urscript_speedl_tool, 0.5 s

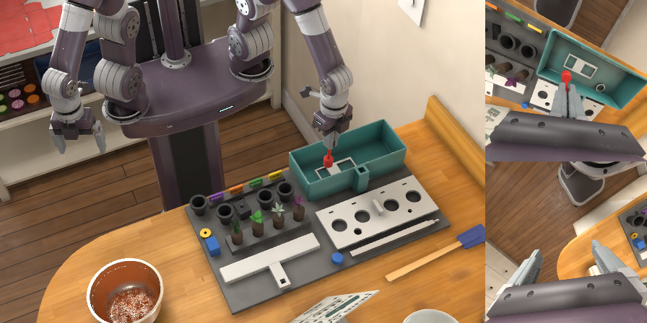R -470 1258 1100, 0 100 0, 100 0 -4, 94. L 169 1325 1148, -1 100 -1, 79 1 61, 7. Base. Camera 1519, -4 77 64, 100 5 0

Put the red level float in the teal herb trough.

speedl(in_tool([0.000, 0.001, 0.000, 0.00, 0.00, 0.00]), a=5) # right
rq_move(0) # right
speedl(in_tool([-0.079, 0.219, 0.045, 0.00, 0.00, 0.00]), a=5) # left
rq_move(255) # left
set_base([0.000, 0.000, 0.000])
